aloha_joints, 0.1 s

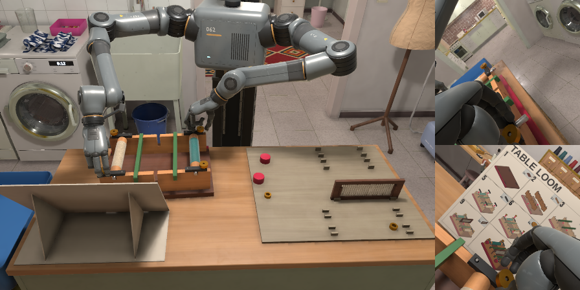R joints 74 72 -88 91 81 -32 21, 695 -279 127, 4 1 -100, 93 38 4, 30, tips 16 23 124, 26 70 124, 6 70 125, -13 40 67. L joints 75 60 -88 134 61 -37 24, 405 -47 129, 1 -5 -100, -22 97 -5, 31, tips 17 -23 123, 26 -70 125, 6 -70 124, -13 -41 66. Torso joints 705. Base. Camera 1439 228 839, -79 -16 -60, -21 98 1
[1.316, 1.041, -1.539, 2.344, 1.057, -0.640, 0.415, 0.32, 0.017, -0.023, 0.123, 0.026, -0.070, 0.125, 0.006, -0.070, 0.124, -0.013, -0.041, 0.066, 1.299, 1.249, -1.534, 1.590, 1.414, -0.551, 0.365, 0.32, 0.016, 0.023, 0.124, 0.026, 0.070, 0.124, 0.006, 0.070, 0.125, -0.013, 0.040, 0.067, 0.705, 0.000, 0.000, 0.000]

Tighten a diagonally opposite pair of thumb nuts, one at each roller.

[1.364, 1.044, -1.547, 2.334, 1.187, -0.613, 0.281, 0.25, 0.017, -0.027, 0.123, 0.026, -0.066, 0.125, 0.006, -0.066, 0.124, -0.013, -0.041, 0.067, 1.345, 1.252, -1.601, 1.610, 1.325, -0.549, 0.534, 0.24, 0.016, 0.028, 0.124, 0.026, 0.066, 0.124, 0.006, 0.065, 0.125, -0.013, 0.040, 0.066, 0.702, 0.000, 0.000, 0.000]
